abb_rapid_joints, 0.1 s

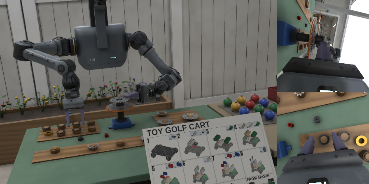R joints 99 39 -111 99 -58 -20 -34, 607 -210 52, 48 0 -88, 0 -100 0, 59. L joints 24 35 -28 99 -37 15 -48, 568 57 139, 41 -91 0, 0 0 100, 1. Torso joints 341. Base. Camera 1991 -169 581, -94 19 -28, 21 97 -6
T_ROB_R: MoveAbsJ [98.7,39.2,-111.3,98.7,-58.0,-19.8,-33.5], vmax, fine, tool0;
T_ROB_R: g_MoveTo 59.4;
T_ROB_L: MoveAbsJ [24.5,34.7,-27.7,99.3,-36.6,14.9,-48.3], vmax, fine, tool0;
T_ROB_L: g_MoveTo 1.2;
Set_torso [340.5];
Set_base [0.0,0.0,0.0];

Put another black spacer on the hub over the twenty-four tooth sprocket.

T_ROB_R: MoveAbsJ [98.8,38.7,-113.5,98.2,-55.9,-19.9,-33.6], vmax, fine, tool0;
T_ROB_L: MoveAbsJ [24.5,34.7,-27.7,99.1,-36.6,15.0,-48.4], vmax, fine, tool0;
T_ROB_L: g_MoveTo 0.0;
